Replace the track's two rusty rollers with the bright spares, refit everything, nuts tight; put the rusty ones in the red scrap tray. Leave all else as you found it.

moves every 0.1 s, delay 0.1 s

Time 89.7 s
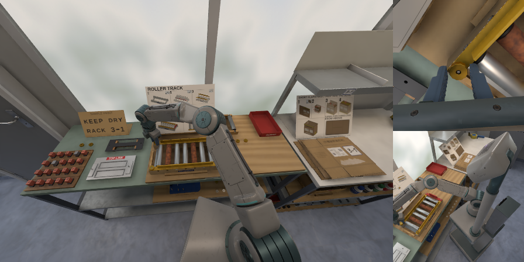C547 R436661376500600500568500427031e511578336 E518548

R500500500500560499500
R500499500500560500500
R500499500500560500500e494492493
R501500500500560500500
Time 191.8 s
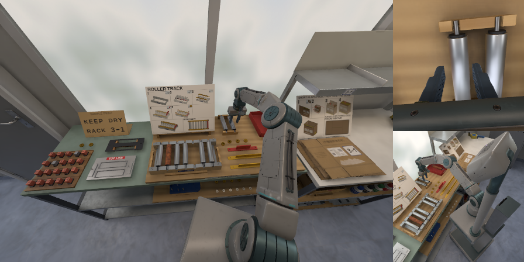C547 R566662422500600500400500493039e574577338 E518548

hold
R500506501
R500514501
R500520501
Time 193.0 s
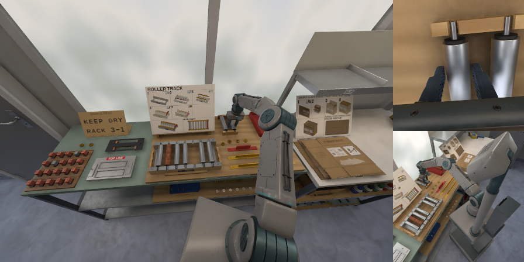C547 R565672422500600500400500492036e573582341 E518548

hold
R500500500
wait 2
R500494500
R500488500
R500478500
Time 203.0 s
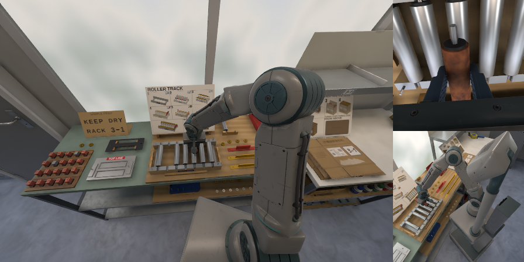C547 R503653366498598521400500492031e544533306 E518548

R565499521
R565499521e539504500
R565500522
R565500523
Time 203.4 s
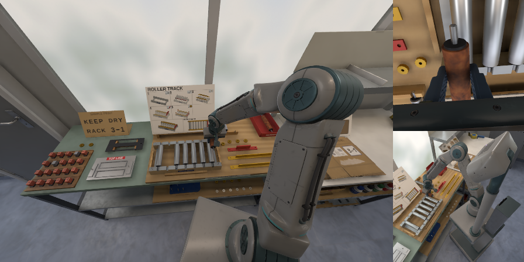C547 R529652374499598520400500492031e559534306 E518548

R564499526
R562500528
R562500530
R561500531
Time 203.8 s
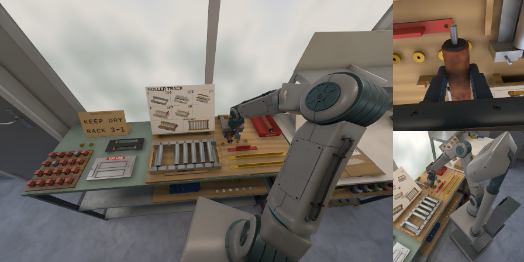C547 R551653384499598520400500492031e570537307 E518548

R560499533
R559499535
R559499535
R559500535e531532512
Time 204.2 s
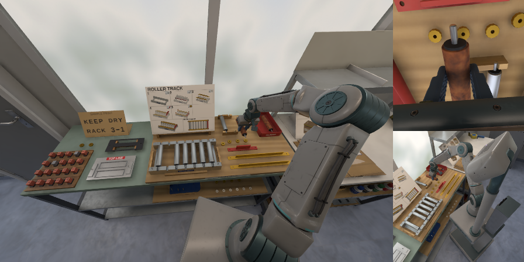C547 R578652399498598520400500492031e586549312 E518548

R559500534
R559500535
R558499535
R555500534
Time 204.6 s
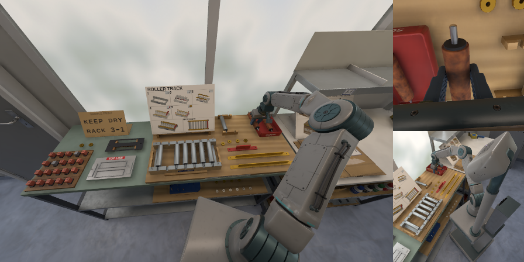C547 R602652413498598520400500492031e596564319 E518548

R551502531
R540507525
R528512518
R516514510
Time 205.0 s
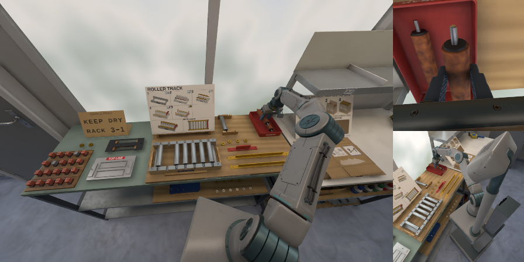C547 R618654422498598520400500492031e599577325 E518548

R508514505
R502508502
R500503501
hold
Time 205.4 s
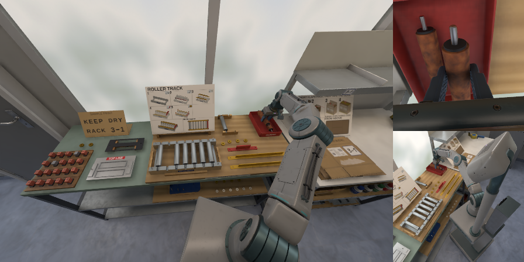C547 R621659424499598520400500493031e599585329 E518548

hold
hold
R500507499
R499515499
R499524500
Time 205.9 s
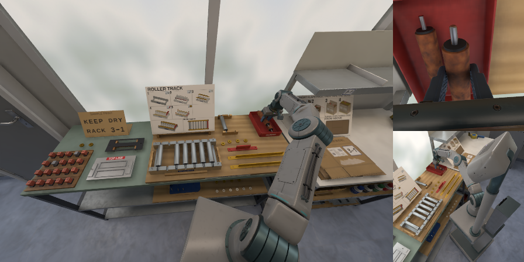C547 R621661424499598520400500493031e599585329 E518548

R499525500
R499523500
R500518500
R500514500
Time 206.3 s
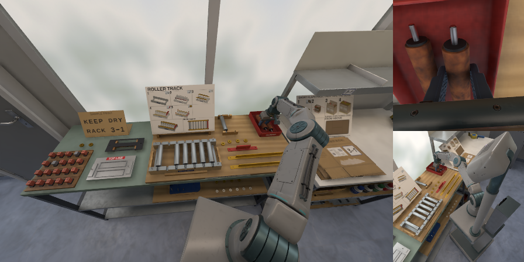C547 R621671424499598520400500493031e599591330 E518548

R500510500
R500506498
hold
hold
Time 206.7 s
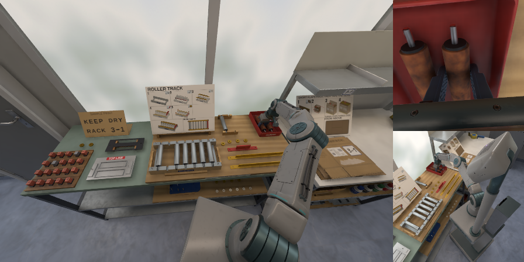C547 R621673424499597522400500493031e600591330 E518548

R500500500500500500500
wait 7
R500499500500500500510
R500500500500500500508
hold
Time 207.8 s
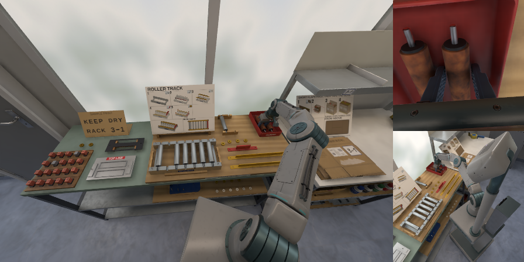C547 R621673424499597522400500493039e600591330 E518548

R500495499499500500500
R500486499
R495472499499499500500
R486462499
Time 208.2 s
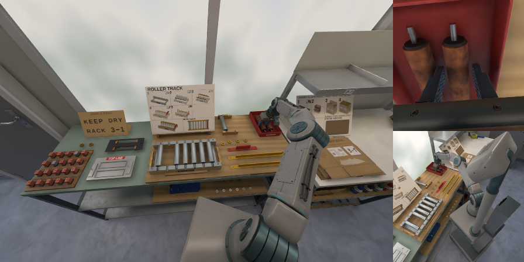C547 R620668424499598521400500492039e599588329 E518548

R467465499498500500500
R446479498497500500500
R432493498495500500500
R428499497494500500500
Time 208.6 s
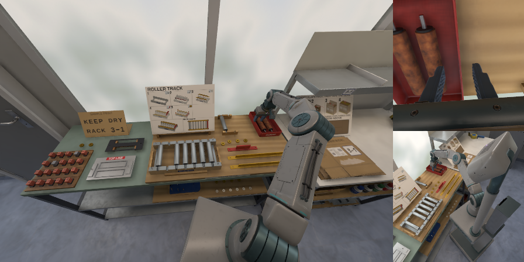C547 R602658423499598518400500492039e592576329 E518548

R428500497493500499500e469488511
R428500496492500499500
R430500496492500500500
R432500496492500500500
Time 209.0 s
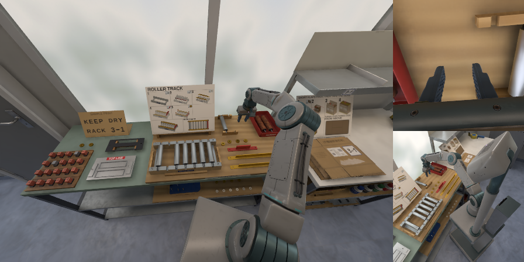C547 R576659422500600509400500492039e582573333 E518548

R442501497494500500500
R454503498495500500500
R469507498497500500500
R480510499
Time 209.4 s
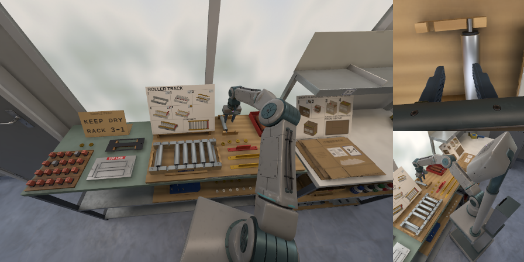C547 R554660421500600500400500492039e568574339 E518548

R489509499
hold
hold
hold
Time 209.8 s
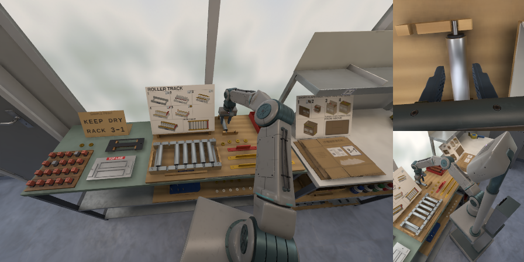C547 R551662421500600500400500492039e567574339 E518548

hold
R500507501
R500514501
R500519501
R500519500
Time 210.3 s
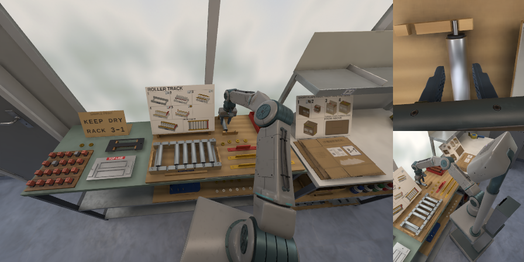C547 R551666421500600500400500492039e567577340 E518548

R500517500
R500513500
R500507500
hold
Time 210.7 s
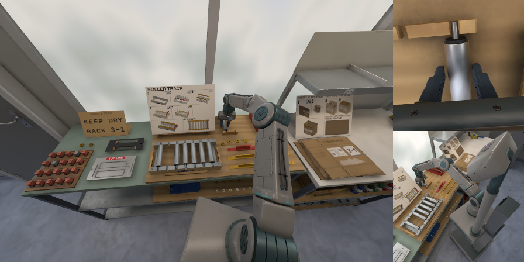C547 R551672421500600500400500492039e566580341 E518548

hold
R500500500500500500461
hold
hold
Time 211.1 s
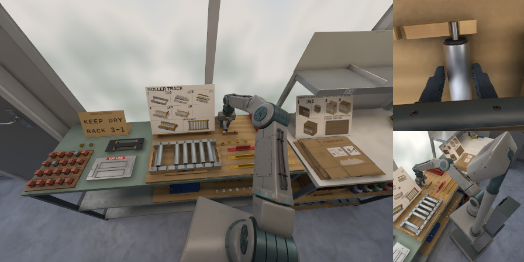C547 R551672421500600500400500492037e566580341 E518548

hold
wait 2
R500494500
R500487500
R500478500
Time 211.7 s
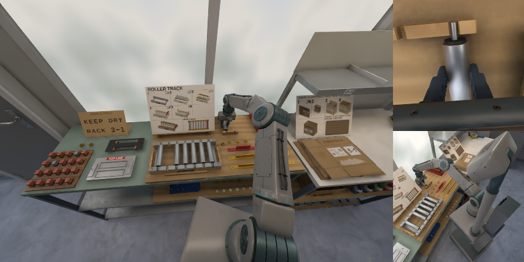C547 R551670421500600500400500492031e566578341 E518548

R500471498e503486493
R499461488e505473486
R497457475e507460478
R495467456e509449468
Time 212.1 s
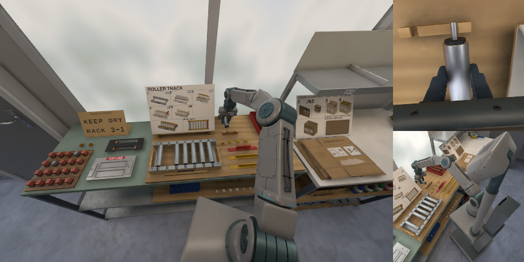C547 R550658418500600500400500492031e567573338 E518548

R493484441e509449463
R489496433e506452461
R483498432
R473499437
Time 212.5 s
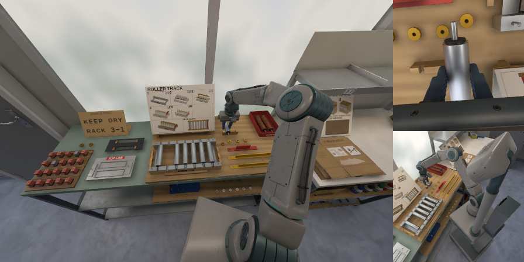C547 R547652396500600501400500492031e570553324 E518548

R463500444
R451500455
R442499464
R436499472
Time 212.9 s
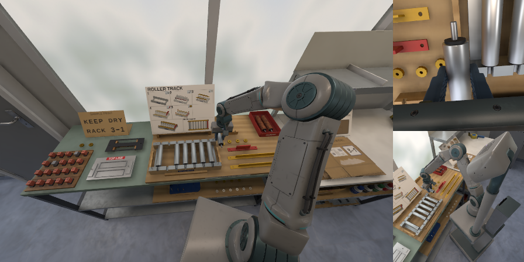C547 R531653375500600501400500492031e564540314 E518548

R434499477e470498503
R434500479
R435500480
R434499480
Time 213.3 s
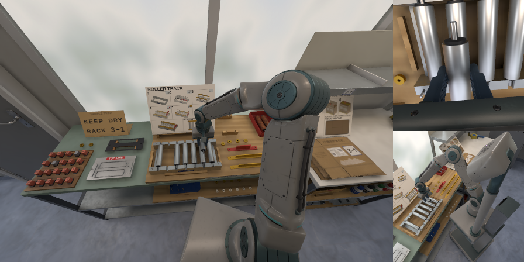C547 R501653364500600500400500492031e548539314 E518548

R434499480
R434499479
R436500480
R442503481
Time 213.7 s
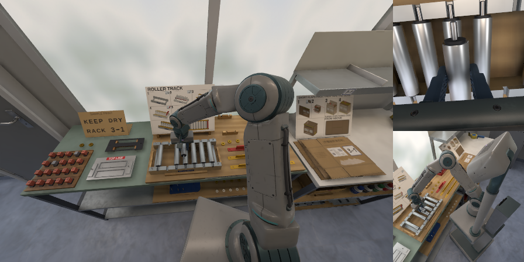C547 R478653357500600500400500492031e536540315 E518548

R450506484e470514507
R465512489
R479516494
R491517497
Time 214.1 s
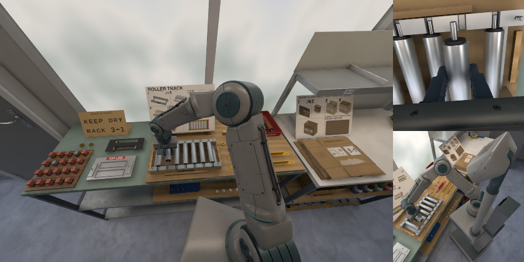C547 R459657351500600500400500492031e522546319 E518548

R497513499500500500500
R500507500
hold
hold
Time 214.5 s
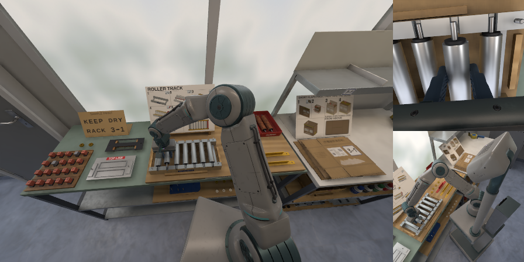C547 R458661351500600500400500492031e521548320 E518548

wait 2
R500500500
R500502500
R500504500
R500505500
R500504500
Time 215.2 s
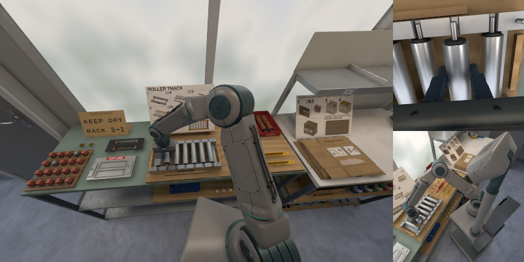C547 R458662351500600500400500492031e520549320 E518548

R500504500
R500505500
R500505500
R500505500
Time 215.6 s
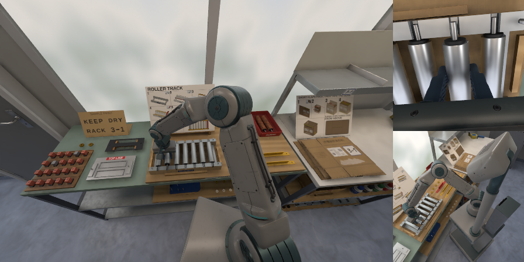C547 R458664351500600500400500492031e519550321 E518548

R500505499
R501505499
R501505500
R500504500
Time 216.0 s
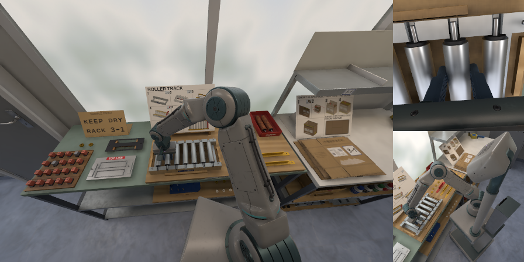C547 R458666351500600500400500492031e519551322 E518548

R500504500
R500504500
hold
hold
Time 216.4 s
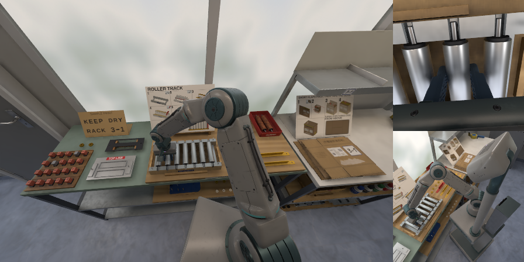C547 R458668351500600500400500492031e518552322 E518548

hold
R500501500500501500510
R500501500500500500508
hold
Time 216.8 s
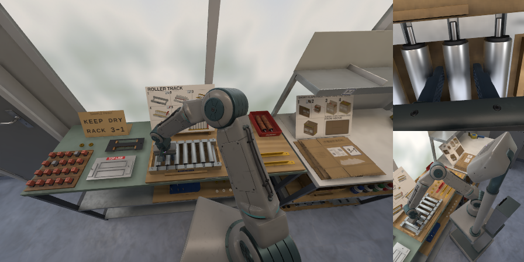C547 R458668351500600500400500492039e518552322 E518548

hold
R501494500
R500485500
R503472500
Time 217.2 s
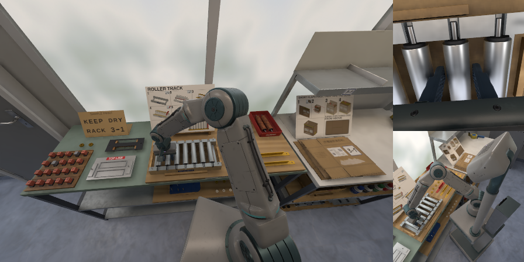C547 R458667351500600500400500492039e518551322 E518548

R507461500
R523461502500498500487
R544473504499496500500e537478487
R562487505499493500500e544481489
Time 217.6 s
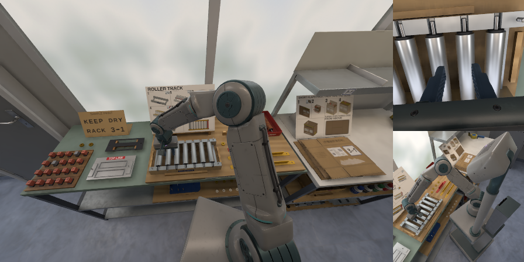C547 R467652352500600500401500489026e528542316 E518548

R569496505499490500500e545484489
R569499505500486500500e543486488
R569500505500484500500e542489488
R569500505500481500500e542491487
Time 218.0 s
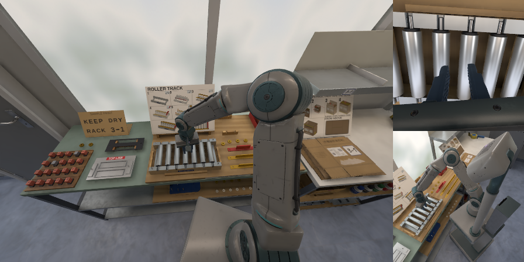C547 R495651354500600500404500472026e546536311 E518548

R569500505500478500500e542494487
R569500505500474499500e542496487
R568500505500471499500
R568500505500468500500
